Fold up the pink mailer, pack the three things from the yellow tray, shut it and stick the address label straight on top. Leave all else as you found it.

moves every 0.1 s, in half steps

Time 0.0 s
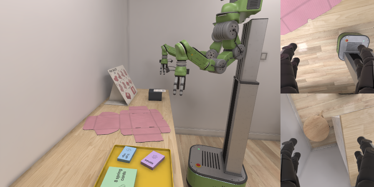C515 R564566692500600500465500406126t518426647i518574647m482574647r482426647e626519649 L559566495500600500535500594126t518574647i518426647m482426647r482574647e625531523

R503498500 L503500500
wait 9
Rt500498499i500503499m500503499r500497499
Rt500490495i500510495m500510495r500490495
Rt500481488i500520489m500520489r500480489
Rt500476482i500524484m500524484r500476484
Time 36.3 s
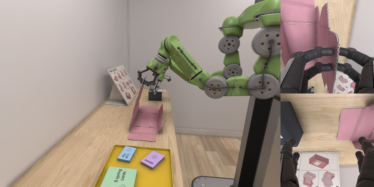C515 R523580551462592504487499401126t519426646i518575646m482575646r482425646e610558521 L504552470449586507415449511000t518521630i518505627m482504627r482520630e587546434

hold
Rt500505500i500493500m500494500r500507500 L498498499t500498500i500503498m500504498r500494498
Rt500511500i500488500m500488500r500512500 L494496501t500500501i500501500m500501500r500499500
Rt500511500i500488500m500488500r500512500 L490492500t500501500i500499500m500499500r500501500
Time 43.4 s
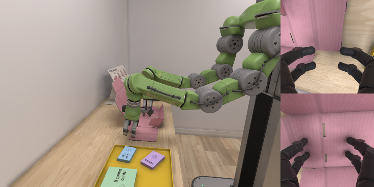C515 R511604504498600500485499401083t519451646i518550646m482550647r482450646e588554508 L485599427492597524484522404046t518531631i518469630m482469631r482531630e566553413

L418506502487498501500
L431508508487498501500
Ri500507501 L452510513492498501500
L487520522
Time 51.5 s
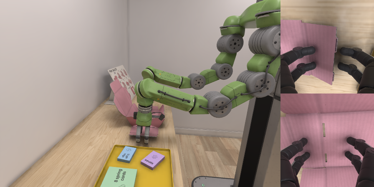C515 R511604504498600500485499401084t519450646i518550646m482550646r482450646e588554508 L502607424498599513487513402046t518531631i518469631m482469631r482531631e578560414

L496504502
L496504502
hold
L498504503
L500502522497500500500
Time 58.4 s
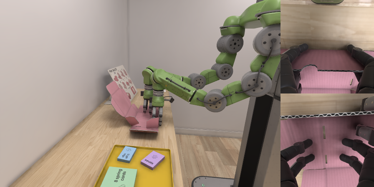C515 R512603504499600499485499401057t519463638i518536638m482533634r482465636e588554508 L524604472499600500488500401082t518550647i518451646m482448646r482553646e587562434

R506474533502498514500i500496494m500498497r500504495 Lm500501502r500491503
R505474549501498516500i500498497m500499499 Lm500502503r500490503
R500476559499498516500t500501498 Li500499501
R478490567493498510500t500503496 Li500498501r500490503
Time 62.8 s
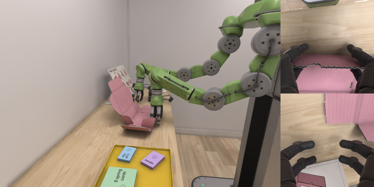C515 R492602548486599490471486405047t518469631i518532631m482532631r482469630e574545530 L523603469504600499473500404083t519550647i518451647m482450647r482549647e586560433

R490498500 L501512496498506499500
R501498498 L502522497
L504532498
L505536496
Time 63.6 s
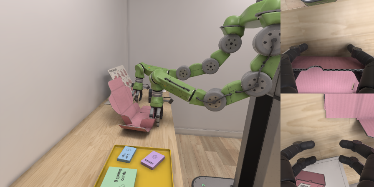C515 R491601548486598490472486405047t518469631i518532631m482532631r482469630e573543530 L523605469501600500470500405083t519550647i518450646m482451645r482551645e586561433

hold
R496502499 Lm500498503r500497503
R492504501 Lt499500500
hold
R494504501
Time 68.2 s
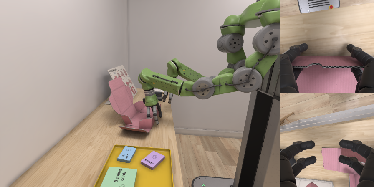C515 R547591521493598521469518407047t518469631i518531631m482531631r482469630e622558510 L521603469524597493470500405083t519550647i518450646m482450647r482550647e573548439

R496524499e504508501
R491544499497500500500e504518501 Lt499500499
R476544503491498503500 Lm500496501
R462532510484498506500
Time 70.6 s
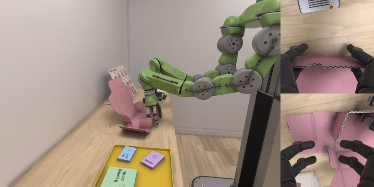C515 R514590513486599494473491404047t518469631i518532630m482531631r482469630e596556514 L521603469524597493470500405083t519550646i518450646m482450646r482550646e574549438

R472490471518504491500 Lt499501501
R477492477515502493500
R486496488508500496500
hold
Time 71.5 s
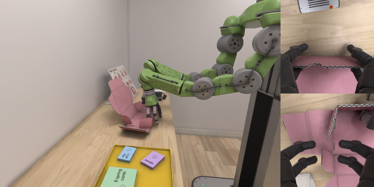C515 R511593510494600503471501404043t518471631i518530630m482529631r482471630e588552510 L521603469524597493470500405084t518551647i518450646m482450646r482550646e574549439

R496540502497502491500t500505500i500495500m500495500r500505500 Lr500497502
R497522500499500494500i500495500m500495500r500505500
Rm500495500
R497502498t500502500i500496500m500495500r500505500
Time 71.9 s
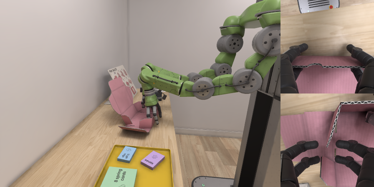C515 R512600510500600501471501404031t518476630i518524630m482523630r482477630e586553510 L521603469524597492470500405083t519549646i518450646m482450646r482550646e574549439

R495502497t500502500i500496500m500495500r500504500 Lt500501500
R495502494t500503500i500496500m500495500r500504500
R494502491t500503500i500496500m500495500r500500501
R494502491t500504500i500496500m500495500
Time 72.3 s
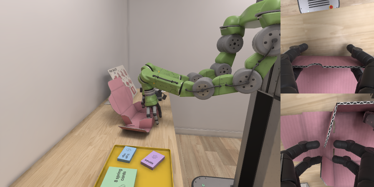C515 R511599508500600501471501404024t518479630i518519630m482517630r482480630e586553510 L521603469524597492470500405083t519550646i518450646m482450646r482550646e574549439

R493504493t500504500i500496500m500495500r500499500 Lt499501500
R493504493t500504500i500496500m500495500 Lt499501501
R494502491t500504500i500496501m500495500
R494502491t500504500i500496500m500495500
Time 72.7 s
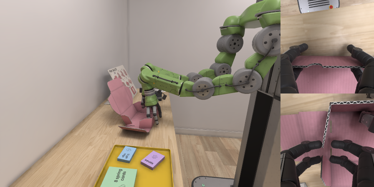C515 R511599506500600501471501404015t518484631i518515630m482511631r482479630e585553509 L521603469524597492470500405084t518551647i518450646m482450646r482550646e574549439

R495504494t500504500i500495500m500495500
R495504497t500504500i500495500m500495500 Lm500496502
R497504498t500504500i500495500m500496500
R498510499t500504500i500495500m500497500
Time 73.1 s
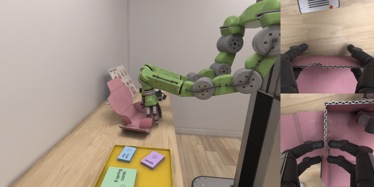C515 R510600505500600501471501404004t518489631i518509631m482506631r482479630e585553508 L521603469524597493470500405084t518551647i518450646m482450647r482550647e574549439

R500520500t500504500i500495500 Lr500497502
R503526500t500501500 Lm500496501
R503530500t500503497i500494496m500493496r500508497 Lt501499499
R503534500t500508493i500487490m500486490r500515492
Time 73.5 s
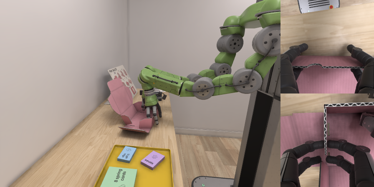C515 R511604505500600501471501404000t518491631i518506631m482503630r482480630e586555508 L521603469524597493470500405084t518550647i518450646m482450647r482550647e573549439

R503534500t500512491i500482486m500482486r500520489 L509532494r500497502
R504536498i500483488m500487490r500514492e507512500 L508514496e500490500
R506538499t500512494i500482490m500487491r500514494 L508494496499500494500
R507542500t500513494r500513494 L501478496503498509500
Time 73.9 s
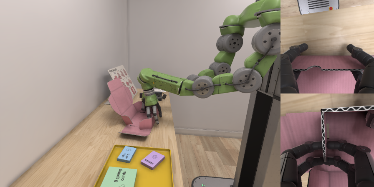C515 R511609505500600501470501405000t518491628i518505627m482498627r482487627e587556508 L522602469526596492471500404083t519550646i518450646m482448648r482548648e574547438

R509534501 L491460496507498525500m500499499r500501500
R509530501 L491448499510500531500m500502499r500502498
L492444501510500534500m500503499
L493444503510500534500
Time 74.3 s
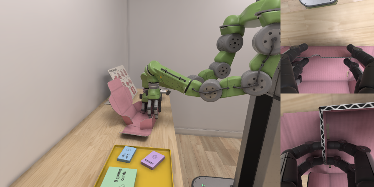C515 R511609505500600501470501404000t518491628i518506627m482498627r482487627e586556508 L519592469503600499472500404083t519550646i518450646m482449647r482548647e582551435

L493448503510500531500r500502499
L497468500505500518500m500501500r500501500
L497490500501500506500
hold
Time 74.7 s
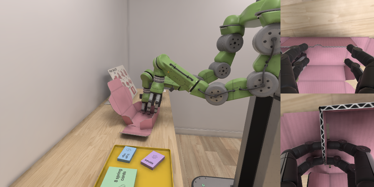C515 R511609505500600501471501404000t518491628i518506627m482498627r482487627e586556508 L518584469488599503471500404083t519550646i518450646m482450647r482550647e587554433

hold
L501514498497500493500
L504528498495498487500
L504538498495496482500
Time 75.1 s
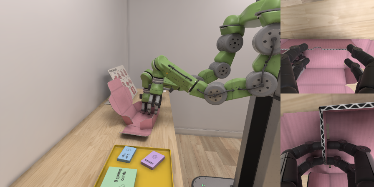C515 R511609505500600501471501404000t518491628i518506627m482498627r482487627e586556508 L519586469491600502472500404083t519550646i518450646m482450647r482550647e586553433

L502546497497496483500
L501556498498498489500
L500560500498500496500
L499558502498500496500
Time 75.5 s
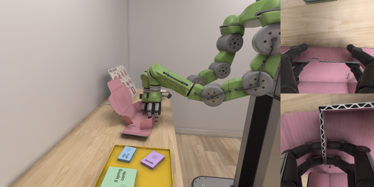C515 R511609505500600501471501404000t518491628i518506627m482498627r482487627e586556508 L520599468501600499474500404083t519550646i518450646m482450647r482550647e584556434

L499554502
L500544500500500497500
L501536498
L502538497
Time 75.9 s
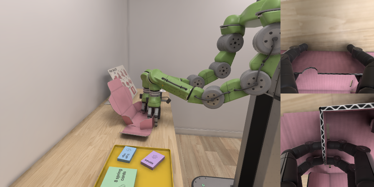C515 R511609505500600501471501404000t518491628i518506628m482498627r482487627e586556508 L519604469502600500474500403083t519550646i518450646m482450646r482551645e584558434

hold
L501536496m500499502r500498502
hold
R507530500t500509496i500486493m500490493r500510495 Lr500497502
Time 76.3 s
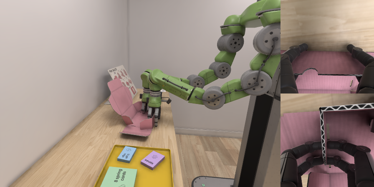C515 R511609505500600501471501404000t518491628i518506628m482498627r482487627e586556508 L519605469500600500474500403083t519550646i518450646m482451645r482552645e584559433

R507522500498496499500t500503499i500495498m500496498r500504499
R507514500500494500500t500499500i500500501m500501500r500499500 Lr500496503
R504506501t500498500i500501500 Lm500498503
R502498504t500497500i500502500m500502500r500498500
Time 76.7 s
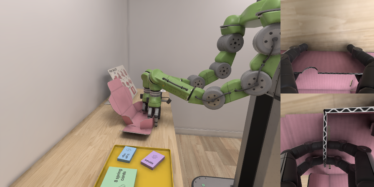C515 R512609505500600501473501404001t518489628i518506628m482499628r482485628e587557508 L519604469500600500474500403083t519550646i518450646m482451646r482551646e584559433

R497494505t500497500i500503500m500502500r500498500 Lr500496503
R494492505t500494501i500508501m500507501r500495501
R495496507t500489502i500514502m500519502r500488502 Lr500495502
R495500507t500484503i500518502m500526502r500483506 Lr500495502
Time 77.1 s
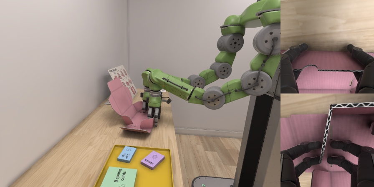C515 R512607506499600501473500404015t518483629i518514629m482506629r482480629e587556509 L519604469500600500474500403083t519550646i518450646m482451646r482551646e584559433

R497502508t500485503i500517502m500525502r500483508 Lt499501501m500497502
R497502508t500491501i500512501r500490505
R497502508r500497500
R497504508r500501497 Lr500494502
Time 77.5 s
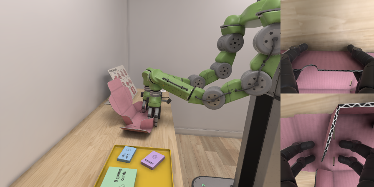C515 R512607507499600501473500404045t518468631i518530630m482530630r482465635e588556509 L519604469500600500474500403084t518551647i518450646m482451647r482551647e584559433

R494504508r500503495 Lm500497502
R494504508 Lt500499500
R494502508
R494500508 Lm500496501
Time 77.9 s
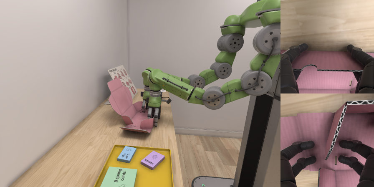C515 R512607509499600501473500404047t518468631i518531630m482531630r482468630e588556510 L519604469500600500474500403084t518550647i518450646m482450647r482551647e584559433

R493494507 Lr500494502
R490488508
R485484507
R484482506 Lt501500499r500494502
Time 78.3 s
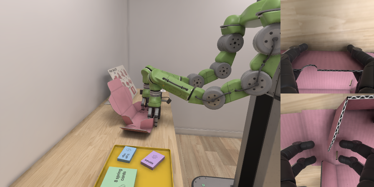C515 R511603510499600501473500404047t518468631i518531630m482531630r482468630e586555511 L519604469500600500474500403083t518550647i518450646m482450647r482551647e584559433

R485488504
R487494501 Li500499501
Lr500493502
R494502501
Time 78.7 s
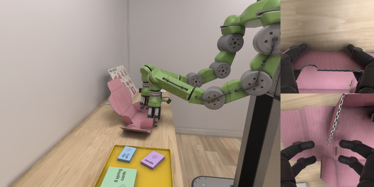C515 R509601510499600501473501404047t518468631i518531630m482531630r482468630e584553511 L519604469500600500474500403085t519550646i518449647m482450647r482551647e584559433

R494504501
hold
Lt499500500i500501499
hold
Li500501499
R494506501 Lt500500501
Lm500496501
hold
Lr500493501
hold
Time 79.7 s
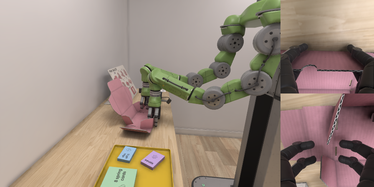C515 R509601510499600501473501404047t518468631i518531630m482531630r482468630e584553511 L519604469500600500474500403083t518550647i518450646m482450646r482550647e584559433

R492506501500500497500t500504500i500495500m500495500r500505500
R488508504
R486508502498498499500i500495500m500495500r500505500 Lr500493502
R491506499t500505500i500495500m500495500r500505500
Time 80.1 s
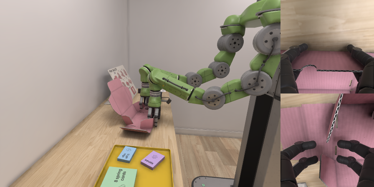C515 R508602510500600500474500404038t518472631i518527630m482527630r482473630e583552511 L519604468500600500474500403083t518550647i518450646m482449646r482550646e584559433

R493504495i500495500m500495500r500505500 Li500500501
R495504494i500495500m500495500r500505500 Lm500497502
R497504493t500503500i500495500m500495500r500505500
R500502493i500495500m500495500r500505500 Lt501500499
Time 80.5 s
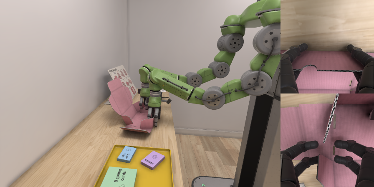C515 R508602509500600500474500403028t518476631i518521630m482521630r482478630e583552510 L519604469500600500474500403084t518550647i518450647m482450646r482550646e584559433

R503502492t500503500i500495500m500495500r500505500
R506504492t500504499i500495500m500495500r500505500
R505504493t500504499i500495500m500495500r500505500
R500502493t500504500i500495500m500495500r500505500
